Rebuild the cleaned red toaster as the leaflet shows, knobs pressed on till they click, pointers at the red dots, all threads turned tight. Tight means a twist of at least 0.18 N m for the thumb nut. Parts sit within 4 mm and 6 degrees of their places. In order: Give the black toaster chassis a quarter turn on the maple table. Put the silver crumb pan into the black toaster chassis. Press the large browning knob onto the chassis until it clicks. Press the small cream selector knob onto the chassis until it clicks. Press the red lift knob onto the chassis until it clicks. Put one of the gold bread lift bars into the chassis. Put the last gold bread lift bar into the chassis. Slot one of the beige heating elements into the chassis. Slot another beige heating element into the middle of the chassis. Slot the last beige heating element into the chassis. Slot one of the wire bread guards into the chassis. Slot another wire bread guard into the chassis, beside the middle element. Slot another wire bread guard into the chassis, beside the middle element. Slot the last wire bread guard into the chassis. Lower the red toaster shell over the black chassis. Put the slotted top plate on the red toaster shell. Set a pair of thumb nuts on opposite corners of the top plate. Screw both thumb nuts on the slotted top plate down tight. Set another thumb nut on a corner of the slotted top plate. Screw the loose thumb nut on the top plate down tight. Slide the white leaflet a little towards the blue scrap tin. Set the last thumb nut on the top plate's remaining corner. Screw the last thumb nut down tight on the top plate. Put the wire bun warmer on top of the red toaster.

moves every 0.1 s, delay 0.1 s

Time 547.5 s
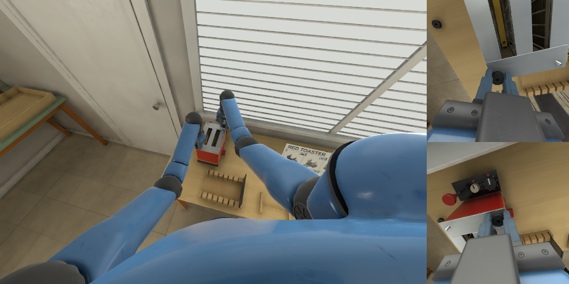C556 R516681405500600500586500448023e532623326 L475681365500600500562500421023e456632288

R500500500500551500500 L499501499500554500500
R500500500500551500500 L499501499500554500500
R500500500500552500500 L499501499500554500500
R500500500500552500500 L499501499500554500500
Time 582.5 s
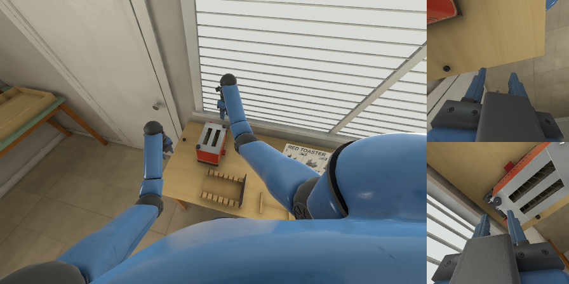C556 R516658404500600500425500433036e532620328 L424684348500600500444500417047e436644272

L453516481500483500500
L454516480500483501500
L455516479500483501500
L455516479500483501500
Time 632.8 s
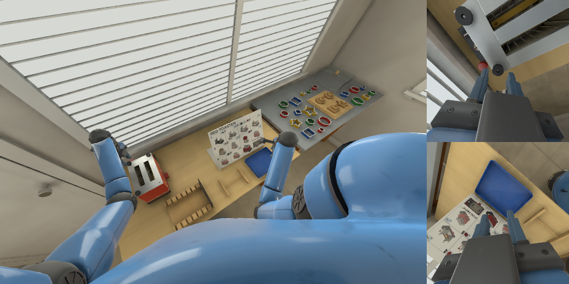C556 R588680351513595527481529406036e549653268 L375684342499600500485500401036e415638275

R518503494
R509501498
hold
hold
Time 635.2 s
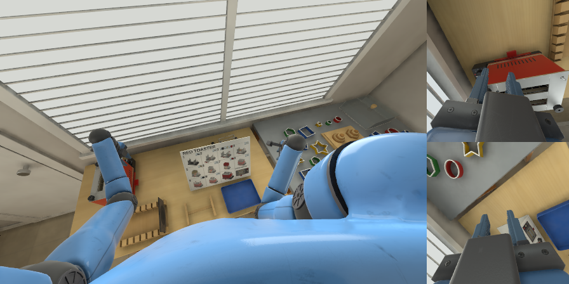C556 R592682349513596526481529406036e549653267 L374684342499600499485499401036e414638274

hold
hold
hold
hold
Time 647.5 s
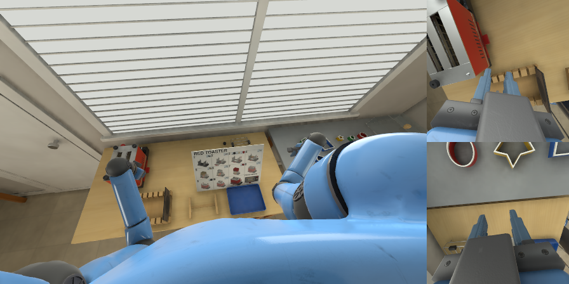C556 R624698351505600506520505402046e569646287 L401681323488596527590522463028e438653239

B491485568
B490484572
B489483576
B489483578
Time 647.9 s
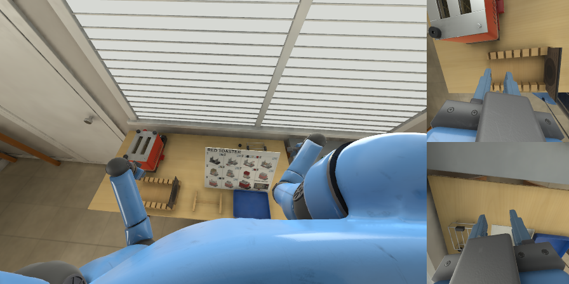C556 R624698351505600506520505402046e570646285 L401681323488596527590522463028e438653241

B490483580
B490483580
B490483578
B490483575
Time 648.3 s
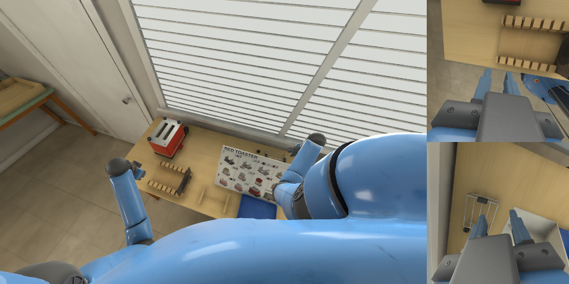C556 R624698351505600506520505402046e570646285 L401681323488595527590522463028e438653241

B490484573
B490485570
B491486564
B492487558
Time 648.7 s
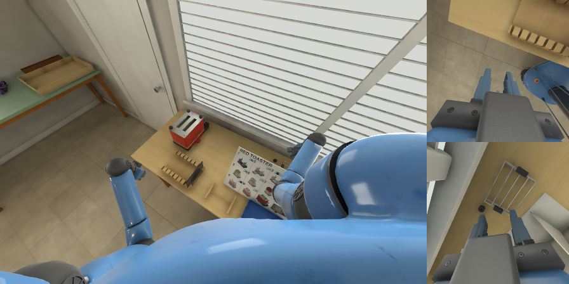C556 R624698351505600506519505402046e569646287 L401681323488595527590522463028e438653239

R500500500 L500500500 B493489552
B494491544
B495493536
B496494528
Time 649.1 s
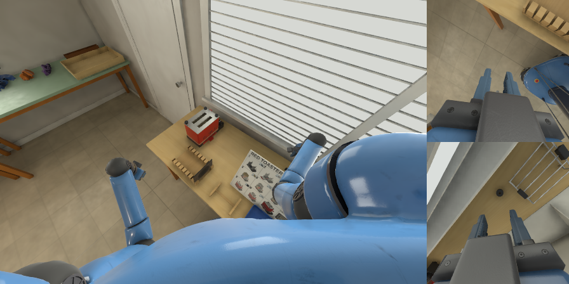C556 R624698351505600506519505402046e569646286 L401681323488595527590522463028e438653240

B497496519
B498498510
hold
hold
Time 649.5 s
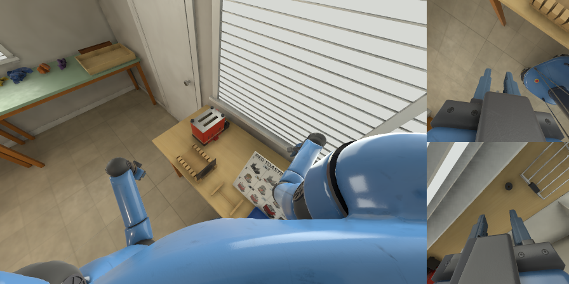C556 R624698351505600506519505402046e569646287 L401681323488595527590522463028e438653239

hold
R509507493498497501500
R518515487497494502500
R519528484497493503500
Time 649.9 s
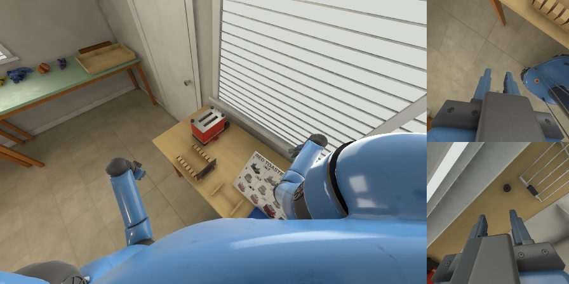C556 R628702348503600504524503403046e572646287 L401681323488596527590522463028e439653239

R516540485497493502500
R511543490497495501500
R507539496
R504529500500499500500
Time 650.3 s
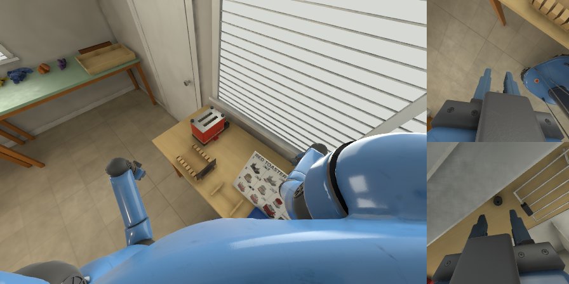C556 R633720344500600500531500405046e577643290 L401681323488595527590522463028e438653239

R502518500
R501508500
hold
hold
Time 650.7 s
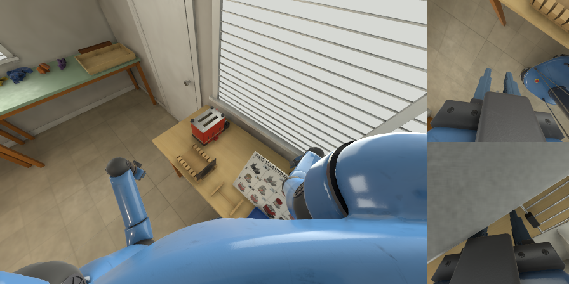C556 R634725344500600500531500405046e579642291 L401681323488595527590522463028e438653239

hold
R500500500
R500505500
R499514500
R499520500
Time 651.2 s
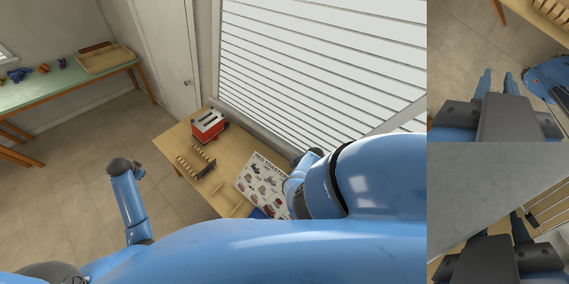C556 R633728343500600500531500405046e579641292 L401681323488595527590522463028e438653239

R500522500
R501520500
R500514500
R500508500
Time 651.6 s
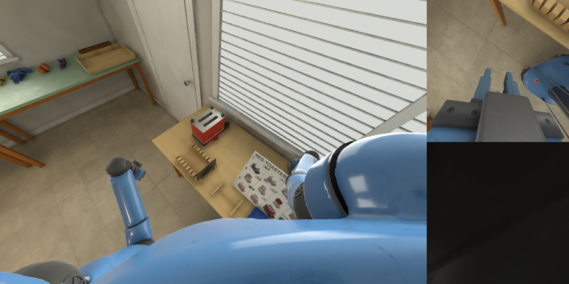C556 R633736343500600500531500405046e583637296 L401681323488595527590522463028e438653239

hold
hold
R500500500500500500460
R500500500500500500460
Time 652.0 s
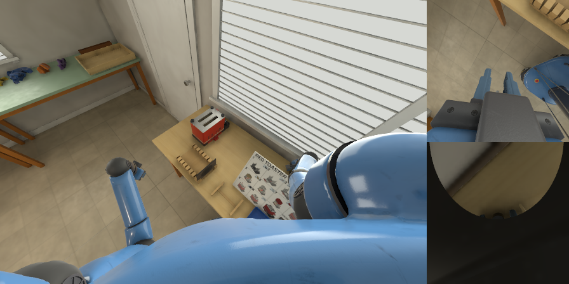C556 R633737344500600500531500405046e584637296 L401681323488595527590522463028e438653239

R500500500500500500460
hold
hold
R500499500500500500465
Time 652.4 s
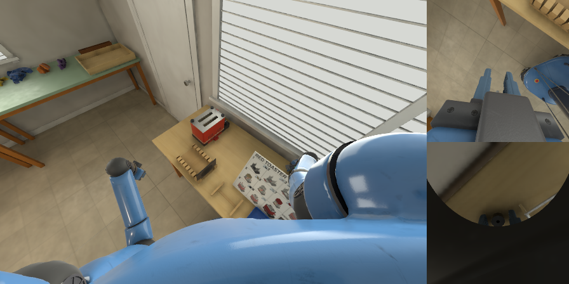C556 R633737343500600500531500405023e584637296 L401681323488595527590522463028e438653239

hold
hold
hold
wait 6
R499500501
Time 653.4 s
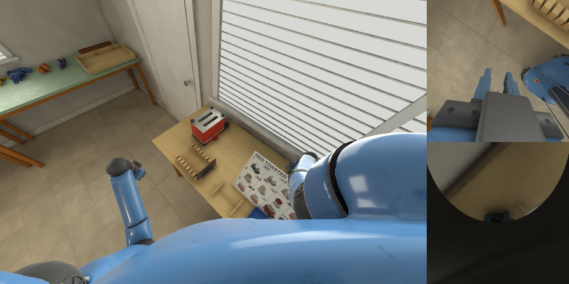C556 R633737344500600500531500405023e584637296 L401681323488595527590522463028e438653239

hold
R500499500
hold
R500498500
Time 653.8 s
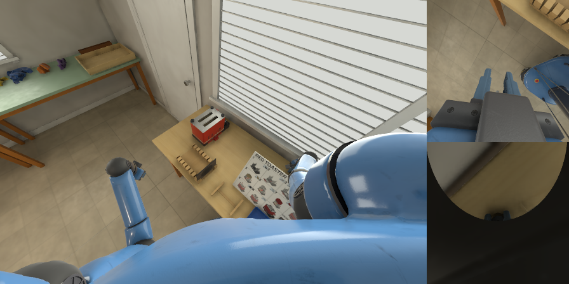C556 R633737344500600500531500405023e584637296 L401681323488595527590522463028e438653239

R500490500
R499479500
R494467502500499500500
R488457505500498500500
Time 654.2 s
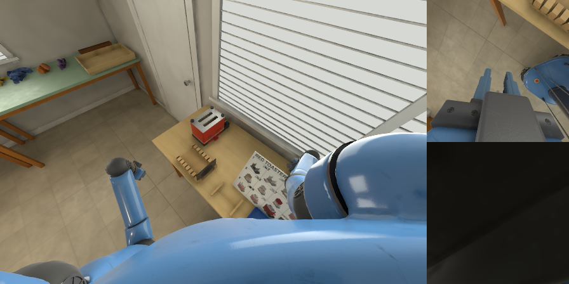C556 R631726345500600500532500405023e578641292 L401681323488595527590522463028e438653239

R483453506500495500500
R480453508499492500500
R476456512499490501500
R472460514499488501500
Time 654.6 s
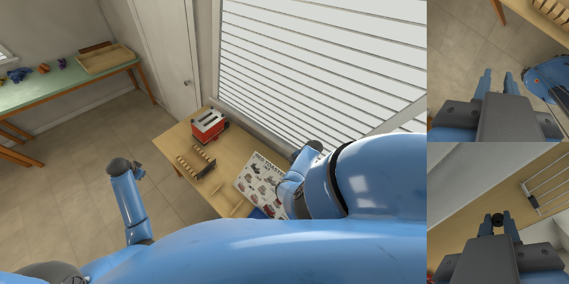C556 R622706349501600500544500410023e571646288 L401681323488595527590522463028e438653239

R467464516500486501500
R463470517500484501500
R460479517500482500500
R459488517500482500500
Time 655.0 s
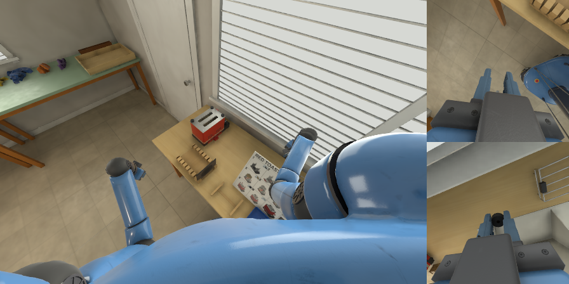C556 R608695356501600500563500422023e565647289 L401681323488595527590522463028e438653239

R458495516499482501500
R458501515499482501500
R458506513500482501500
R458510512501482500500
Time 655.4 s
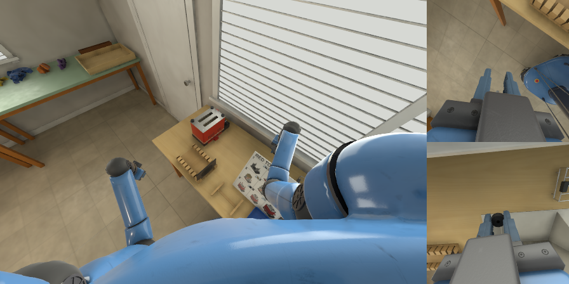C556 R589695362500600500582500443023e558648290 L401681323488595527590522463028e438653239

R461511510501484500500
R466510507500486501500
R474508505500490501500
R482505504500493500500
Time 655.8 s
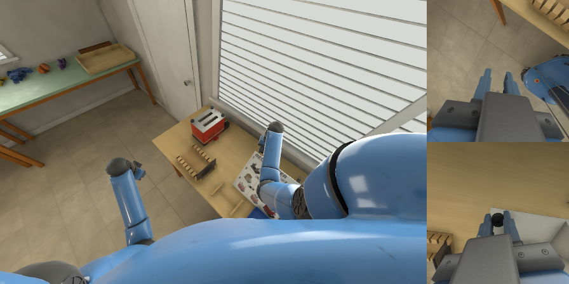C556 R574699366500600500592500461023e554648289 L401681323488595527590522463028e438653239

R491502502
hold
hold
hold
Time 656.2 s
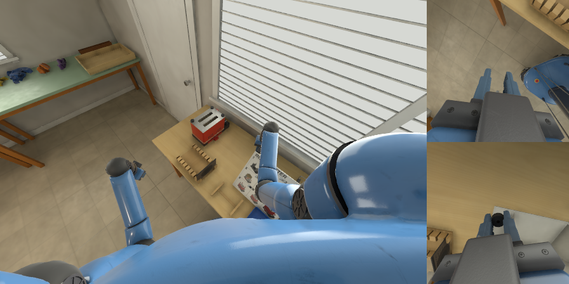C556 R572700367500600500593500464023e553649289 L401681323488595527590522463028e438653239

hold
B502503500
B509510499
R499500500 B517520497
B524527496
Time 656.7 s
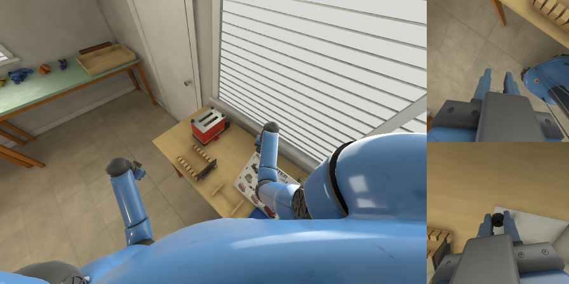C555 R571700367500600500593501464023e550649290 L400680324487595528590523463028e436653240

B527531496
B526531496
B522526496
B515517497
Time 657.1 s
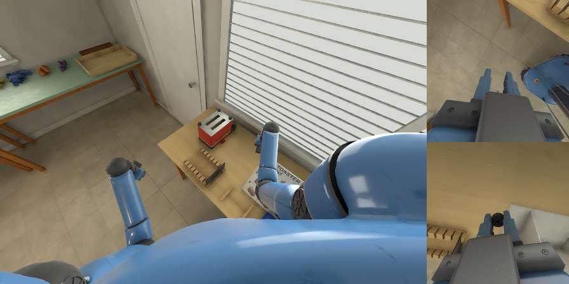C556 R573700366501600499593499464023e556648288 L402682323489596527590521463028e441653238

B506507499
hold
hold
hold
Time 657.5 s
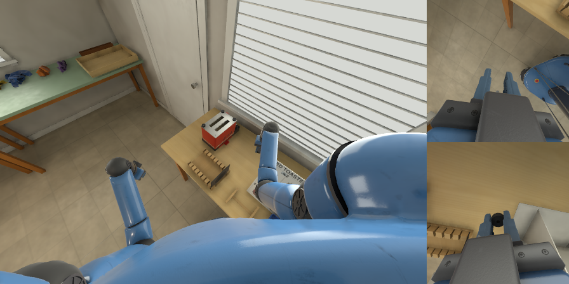C556 R571700367500600500593500464023e552649290 L400681323488595527590522463028e437653239

hold
hold
hold
hold
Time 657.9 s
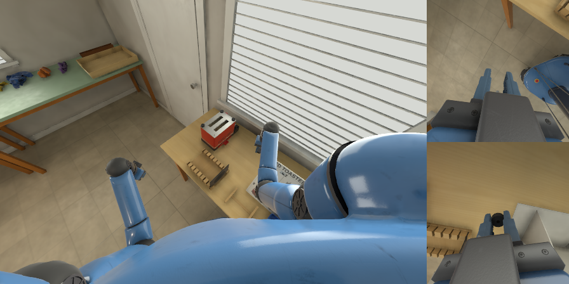C556 R572700366500600500593500464023e554649289 L401681323488596527590522463028e439653239

hold
hold
R488497505500496500500
R472493511500491500500
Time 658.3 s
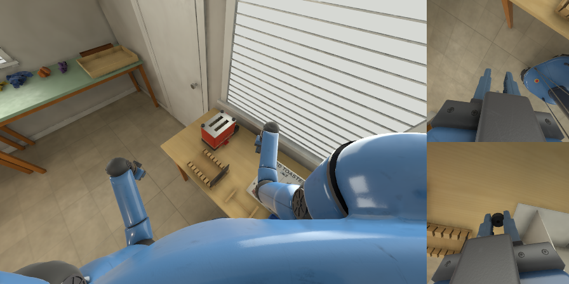C556 R571700367500600500593500464023e552648290 L400681323488595527590522463028e438653239

R461489515500487500500
R454487517500485500500
R452485518500483500500
R453485518500482501500
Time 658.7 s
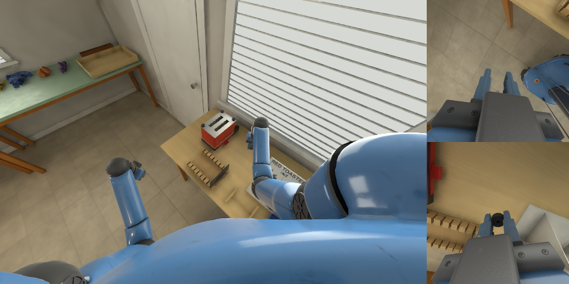C556 R551694375501600500599499488023e548646295 L401681323488596527590522463028e439653239

R454485518501482501500
R453485519501482501500
R452486519500482500500
R451487520500482500500
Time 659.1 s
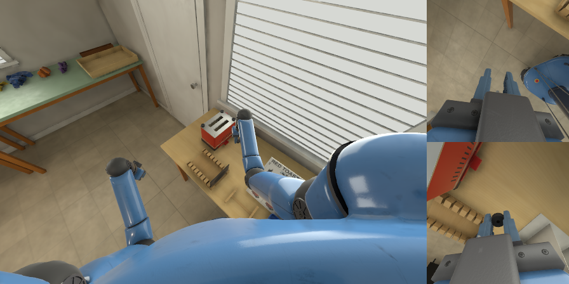C556 R529688383500600500599499516023e539641305 L401681323488595527590522463028e438653239

R451489520500482501500
R453492521500482501500
R457497520500484500500
R462500517500487500500
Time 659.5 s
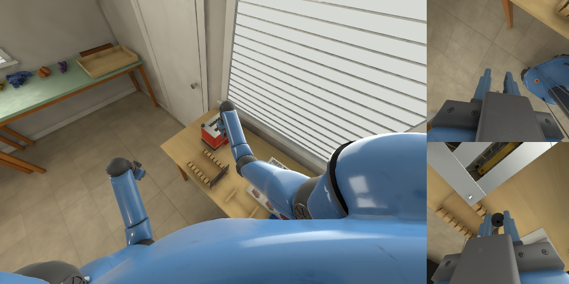C556 R509685393500600500591500542023e530632316 L401681323488595527590522463028e438653239

R472502513500491501500
R483504508
R493503504
R499500501
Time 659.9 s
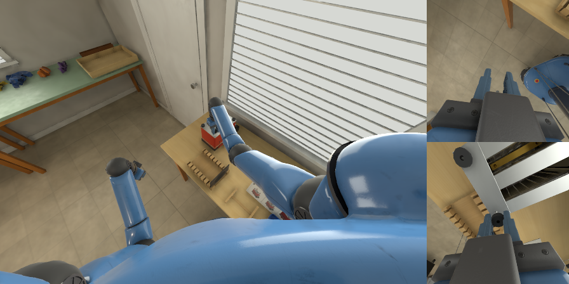C556 R500686397500600499587500549023e526626321 L401681323488596527590522463028e438653239

hold
hold
hold
hold
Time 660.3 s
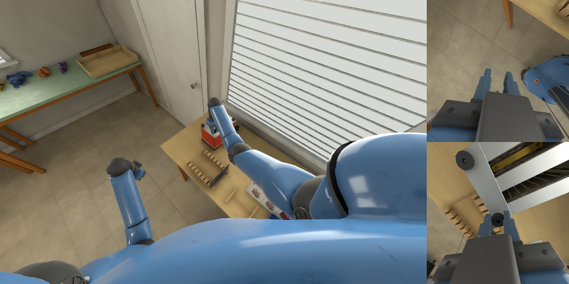C556 R500686397500600500587501549023e525627321 L401681323488595527590522463028e438653239

R500502498
R500504497500500499500
R500505496
R500505496
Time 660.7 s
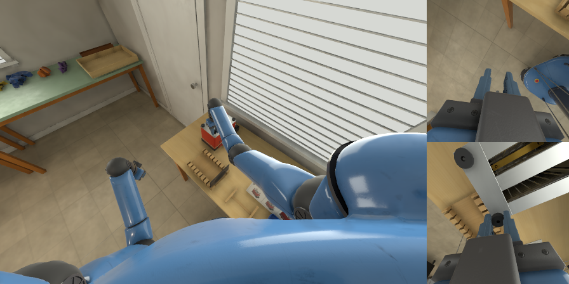C556 R500687396500600500587500549023e525628320 L401681323488595527590522463028e438653239

R500506497
R500506499
R500507500500499500500
R500506500
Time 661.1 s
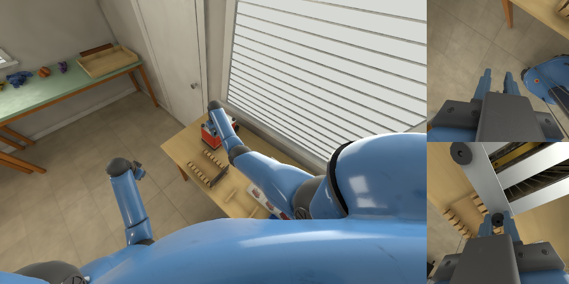C556 R500691395501600500587500550023e525628319 L401681323488595527590522463028e438653239

R500503500
hold
hold
R500502500500522500500
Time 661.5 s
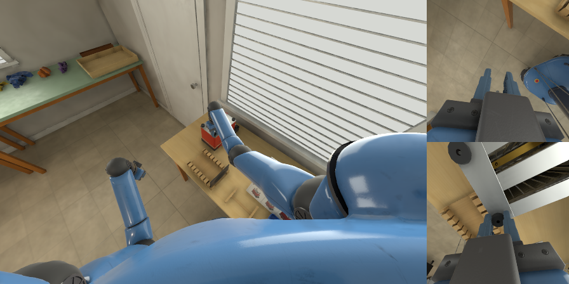C556 R500691395501600500587500550023e525628320 L401681323488595527590522463028e438653239

R500502500500543500500
R499502500500550500500
R499502500500551500500
R499502500500551500500
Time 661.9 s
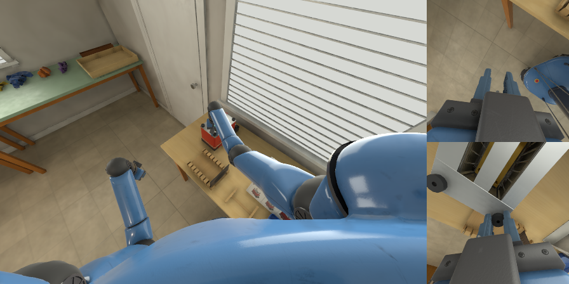C556 R500691395500600499596500472023e525628320 L401681323488595527590522463028e438653239

R499502500500551500500
R499502500500551500500
R499502500500551499500
R499502500500551499500
